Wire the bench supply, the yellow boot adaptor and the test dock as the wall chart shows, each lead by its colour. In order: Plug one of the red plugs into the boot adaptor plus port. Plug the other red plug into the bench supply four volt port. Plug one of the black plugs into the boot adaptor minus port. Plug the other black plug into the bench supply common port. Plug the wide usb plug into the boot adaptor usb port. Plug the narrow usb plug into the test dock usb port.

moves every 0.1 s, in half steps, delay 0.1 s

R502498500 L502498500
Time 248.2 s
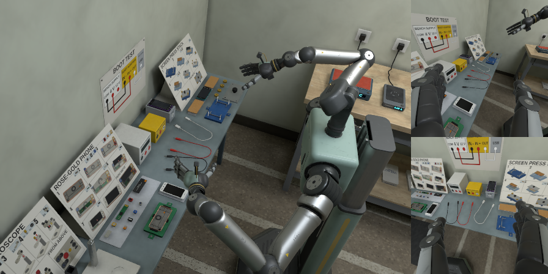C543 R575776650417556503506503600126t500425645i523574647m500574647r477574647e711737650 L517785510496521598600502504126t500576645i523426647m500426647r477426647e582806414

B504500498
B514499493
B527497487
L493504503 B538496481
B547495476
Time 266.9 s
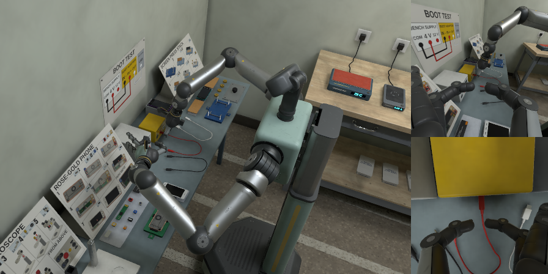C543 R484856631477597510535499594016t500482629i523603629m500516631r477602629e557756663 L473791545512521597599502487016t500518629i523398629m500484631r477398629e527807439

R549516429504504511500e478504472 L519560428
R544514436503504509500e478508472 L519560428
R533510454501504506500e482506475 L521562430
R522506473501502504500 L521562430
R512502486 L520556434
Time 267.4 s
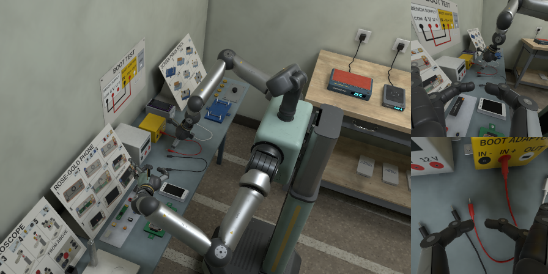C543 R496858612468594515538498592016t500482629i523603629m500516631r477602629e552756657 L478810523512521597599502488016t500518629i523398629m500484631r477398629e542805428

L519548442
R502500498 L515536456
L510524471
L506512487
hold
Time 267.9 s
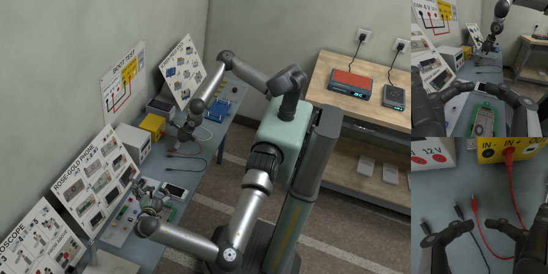C543 R497859610468593515538498592016t500482629i523603629m500516631r477602629e551756656 L481822508512521597599502487016t500518629i523398629m500484631r477398629e549803424

hold
hold
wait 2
L504496503
R500498502
hold
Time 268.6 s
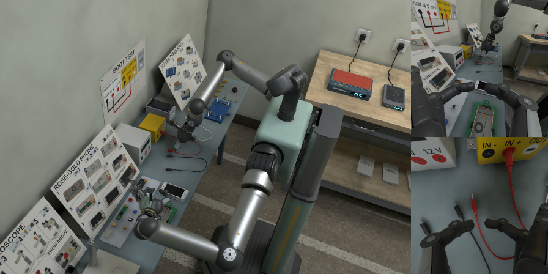C543 R497859610468593515538498592016t500482629i523603629m500516631r477602629e551756656 L481822508512521597599502487016t500518629i523398629m500484631r477398629e549803423

R502498500 L504498503
hold
Rt500502500m500498500
R500504500500504500500m500497499
R496512499500510500500t500504498i500497502m500494497r500496503 L504498501
R492526499500514500500t500501500i500499500m500499500r500501500
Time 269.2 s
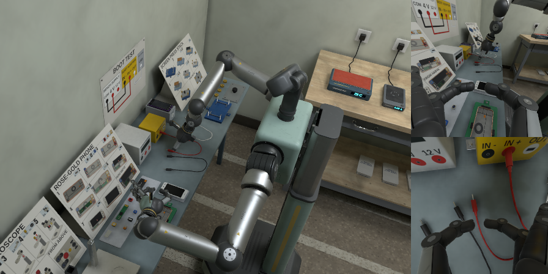C543 R497860610468593516540498591013t500483629i523603629m500514630r477602629e551756655 L481822508512521597599502487016t500518629i523398629m500484631r477398629e549803424

R490536498502514502500t500502499i500499501m500497499r500499501
R494538497502508502500t500500501i500502498m500502502r500502499
R500534500
R504526503m500502501r500501499
R504518501i500503497
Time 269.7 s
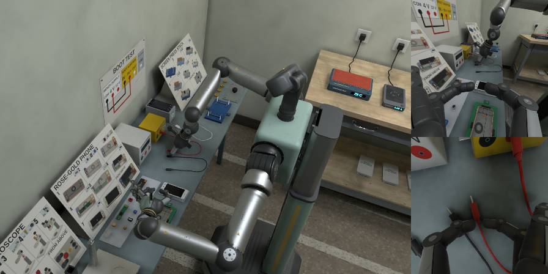C543 R494868610469593519548498588010t500485628i523600632m500513631r477603629e547763651 L481822508512521597599502487016t500518629i523398629m500484631r477398629e549803424

Rt500503501i500504497m500496500
Rt500504501m500495500
Rm500495500
Rt500503502m500495500
Rt500503502m500495500
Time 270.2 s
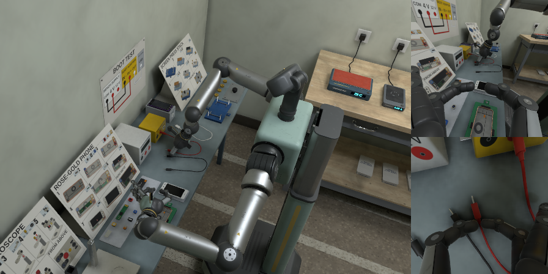C543 R494869609468593518548500588002t500489627i523602629m500509631r477603628e547764652 L481823508512521597599502487016t500518629i523398629m500484631r477398629e549803424

Rt500503502m500495500
Rt500499501m500497498
R506512501t500501500i500497502m500493496r500496503
Rt500502499i500494505m500492495r500494505
Ri500494505m500491495r500494505
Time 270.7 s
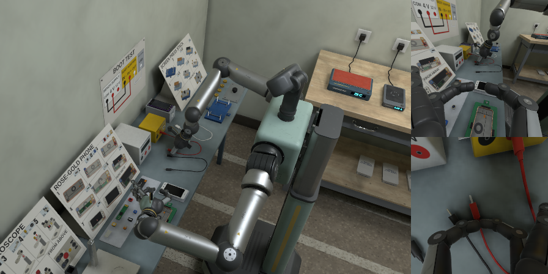C543 R494869610468593518548499588000t500493627i523602630m500507631r477603629e547764652 L481822508512521597599502487016t500518629i523398629m500484631r477398629e549803424

R504510499500500498500i500494505m500491495r500494505
Rt500503499i500494505m500490494r500494505
Rt500504499i500493505m500489494
Ri500493505
Ri500494504r500494505
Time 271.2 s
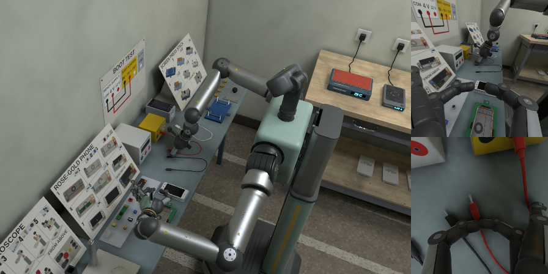C543 R495870610469593519548497588000t500493627i523592638m500506631r477602630e547764651 L481822508512521597599502487016t500518629i523398629m500484631r477398629e549803424

Ri500494503
hold
Ri500496502r500494505
Ri500494503
Rt500503499i500495502m500490494r500496504
R502504500t500499500i500504497m500497496r500497503
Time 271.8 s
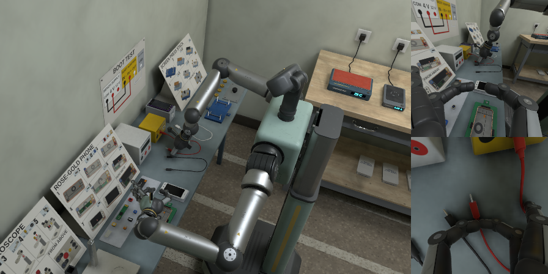C543 R495870610470593520547497588000t500493627i523584642m500506631r477601630e547764650 L481822508512521597599502487016t500518629i523398629m500484631r477398629e549803424

Rt500492502i500514492m500506499r500499500
Rt500490503i500519488m500510500r500501499
R504496501t500490503i500515489
R506480501t500491503r500502498
R506468501t500492502r500503497
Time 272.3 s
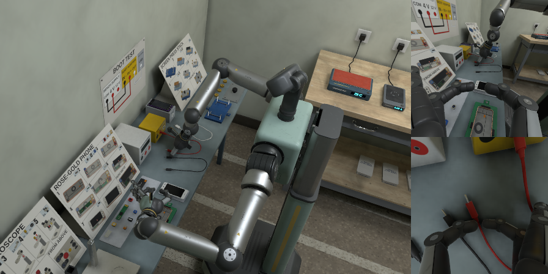C543 R495869610470593520547497588009t500487628i523599632m500513630r477602630e547764650 L481822508512521597599502487016t500518629i523398629m500484631r477398629e549803424

R508464499t500497500i500504496r500502498
R508470499t500500499i500504496
R506482499t500501500
R504492501t500501500
hold
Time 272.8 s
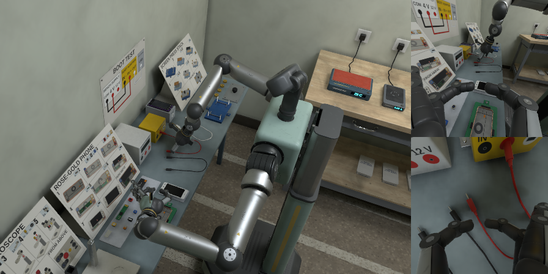C543 R496862609469593519548498588017t500481628i523600632m500516631r477601630e548759652 L481822508512521597599502487016t500518629i523398629m500484631r477398629e549803424

hold
R500498502500494500500
R500498502500486500500
R498496502500478500500
R496494501500470502500
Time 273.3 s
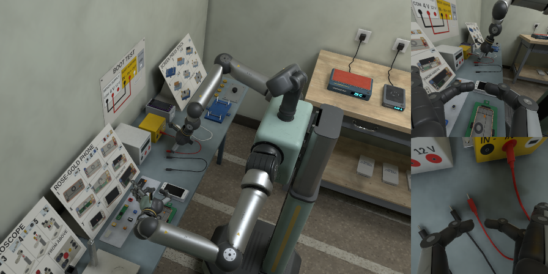C543 R496862609468593517543498590016t500482629i523600632m500516631r477601631e549759653 L481822508512521597599502487016t500518629i523398629m500484631r477398629e549803424

R496494501500466502500
R495496503500464500500
R495498503498464500500
R496502501498466500500e515498521
R497506504500472500500
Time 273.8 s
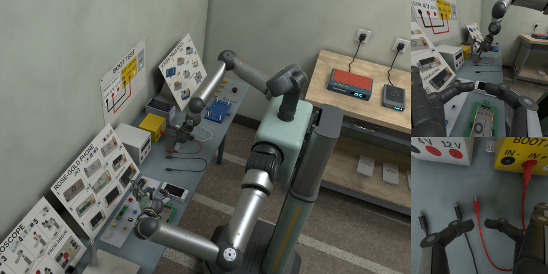C543 R494861609464593507513498599016t500482629i523600632m500516631r477601631e554758660 L481822508512521597599502487016t500518629i523398629m500484631r477398629e549803424

R498512502500478500500
R500528500498488500500
R502542502
R502536502
R502522500i500505496
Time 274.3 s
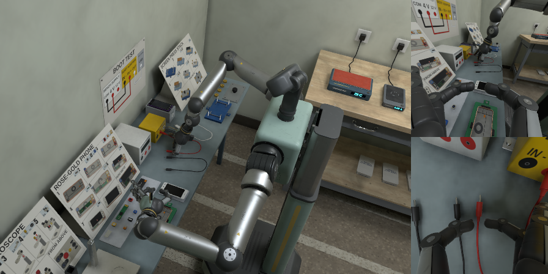C543 R493867610464593500496498600016t500482629i523600631m500516631r477601631e555761662 L481822508512521597599502487016t500518629i523398629m500484631r477398629e549803423

R502512500r500502499
Rr500502498
Ri500500499r500502498
R504504503t500502501i500499501m500498500r500499501
Rt500505501i500498502m500495500
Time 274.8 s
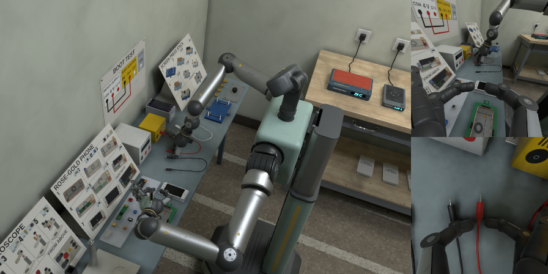C543 R493870609464593501496498600016t500482628i523605627m500516631r477605627e554763661 L481822508512521597599502487016t500518629i523398629m500484631r477398629e549803424

hold
Rm500495500
Rt500503500m500495500
Rt500503500m500495500
Rt500503500m500495500
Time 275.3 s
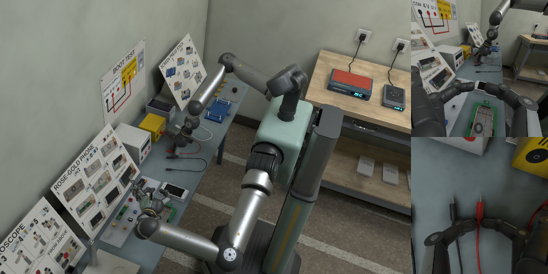C543 R493870609464593501496498600005t500487629i523604628m500510631r477605627e554763662 L481822508512521597599502487016t500518629i523398629m500484631r477398629e549803424

Rt500499500m500499499
Rt500502499i500497503m500495497r500496503
Ri500494505m500494497r500494505
hold
Rt500503499i500494505
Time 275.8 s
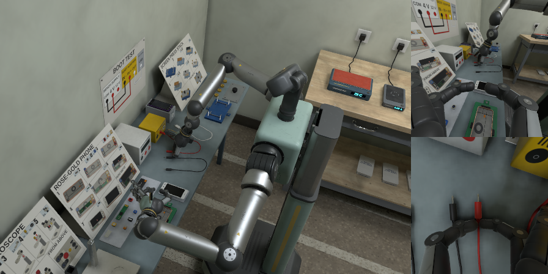C543 R493870610464593501496498600001t500488628i523603629m500507630r477605627e554763661 L481822508512521597599502487016t500518629i523398629m500484631r477398629e549803424

Rt500504498i500494505m500494496r500494505
Ri500494505m500493496
Rt500505498i500494505m500492495r500494505
Ri500494505m500491495
Rt500506497i500494505m500491494r500494505
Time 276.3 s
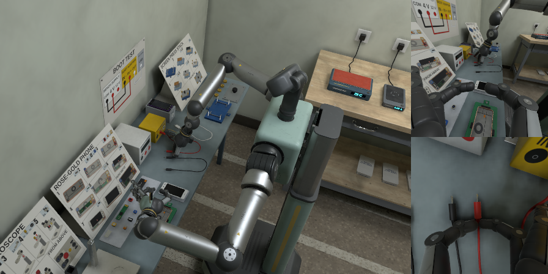C543 R493870610464593501496497600000t500488628i523598633m500506630r477604628e554763661 L481822508512521597599502487016t500518629i523398629m500484631r477398629e549803424

R502496500i500494505m500490494
R502480500i500493505
R502458498r500494505
R498430498r500494505
R487422490500506500500i500496502r500494505
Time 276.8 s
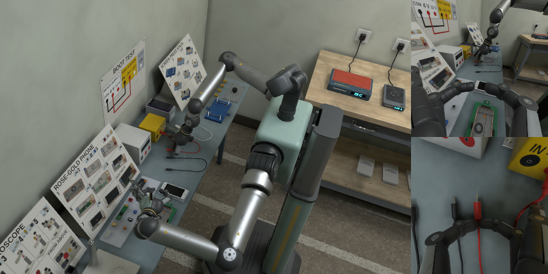C543 R493866610464593501497498600000t500489628i523591639m500506630r477598632e555760662 L481823508512521597599502487016t500518629i523398629m500484631r477398629e549803423

R464446468500520500500r500493505
R447478451500532498500i500496502m500491495r500493504
R440496444500536498500t500505498i500495503m500492496r500493504e444506404
R441506447502534500500t500503499i500494503m500495497r500493504
R447516451502532500500i500497502
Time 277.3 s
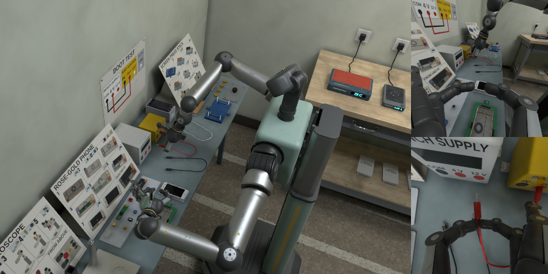C543 R484855602465594506514499599000t500489628i523586641m500506630r477590638e547755648 L481822508512521597599502487016t500518629i523398629m500484631r477398629e549803423

R457524461500526500500i500499500
R479530479500514500500m500495497r500497502
R495528493i500501499r500498501
R502514500500500502500r500499501
R502502502
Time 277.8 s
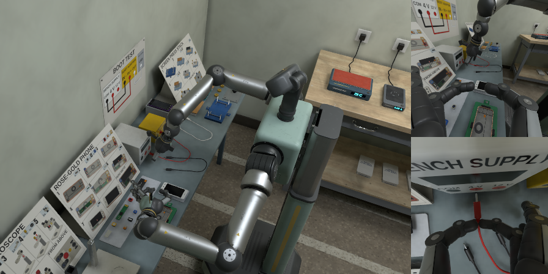C543 R472862592469594514535498593000t500488629i523582643m500506631r477583642e539762632 L481823508512521597599502487016t500518629i523398629m500484631r477398629e549803424

Ri500501499r500501500
hold
hold
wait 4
R502498502499500496500
R500498502497500493500
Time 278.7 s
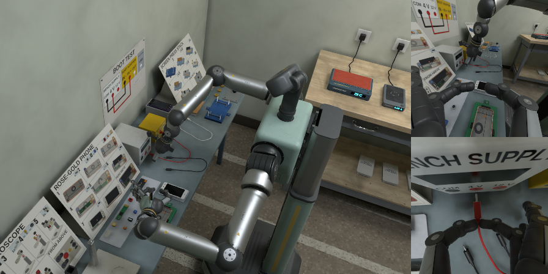C543 R472862592468594514535498594000t500488629i523583642m500506631r477584642e539763632 L481822508512521597599502487016t500518629i523398629m500484631r477398629e549803424

R498498502495500491500
R500500502495502491500
R497498504
R495498503500500498500
R491498505
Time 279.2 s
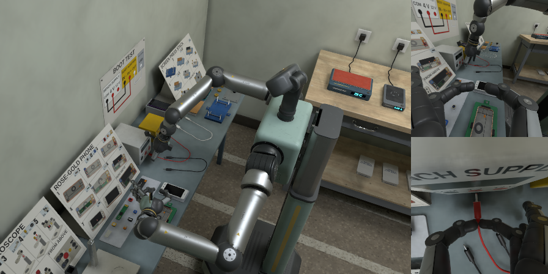C543 R472863593475596511536499593000t500488629i523583642m500506631r477584642e539764631 L481822508512521597599502487016t500518629i523398629m500484631r477398629e549803423

R489498506
R489498508
R486496510m500494497
R484496510t500504498i500499501m500493496r500498501
R484498510t500505498i500497502m500492496r500497502
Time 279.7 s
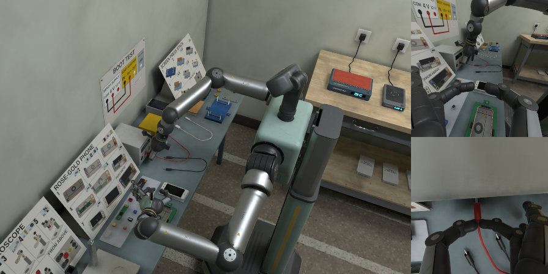C543 R469862594475596511535498593000t500488629i523583642m500506631r477584642e539764629 L481822508512521597599502487016t500518629i523398629m500484631r477398629e549803423

R486496512t500505497i500496502m500491495r500496502
R486494512t500506497i500496502m500490494
R484494514
Rt500507496i500498501m500489493r500498501
R490496511500502502500
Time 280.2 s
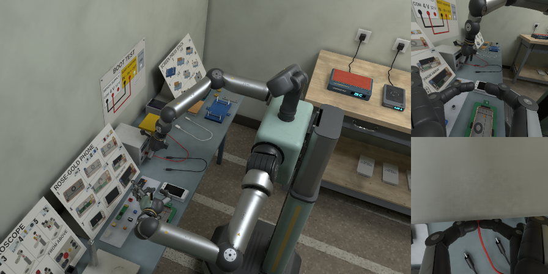C543 R467862595476596511535498594000t500488629i523579644m500506631r477580644e538765628 L481822508512521597599502487016t500518629i523398629m500484631r477398629e549803423

hold
hold
R495498507t500506497i500502499m500491495r500502499
R499498504500500502500t500501498i500511494m500498497r500511494
R501498504500500500500t500496500i500517490m500507499r500514492
Rt500494501i500520487m500510500r500519488
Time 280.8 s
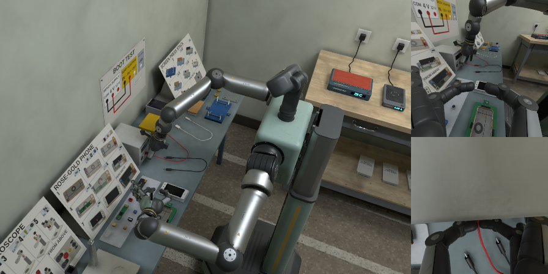C543 R467862595475596511535498594000t500488629i523581643m500506631r477581644e538765629 L481822508512521597599502487016t500518629i523398629m500484631r477398629e549803424

Rt500494501i500515489m500510501r500515489
Rt500494501m500505501r500511491
R500496500
R502482500t500499500r500502498
R506468501500498502500
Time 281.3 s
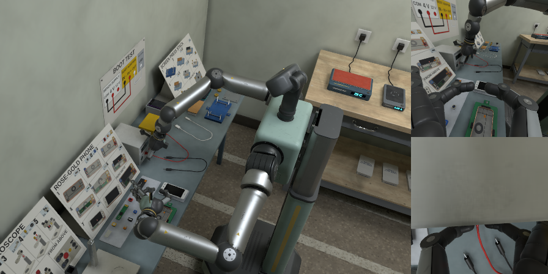C543 R466862595476596511535498594016t500482629i523602630m500516631r477602630e538764629 L481823508512521597599502487016t500518629i523398629m500484631r477398629e549803424

R525462506502490502500t500501500
R545466509501480504500
R557482513501472506500
R565502514499468504500
R569512515499466504500
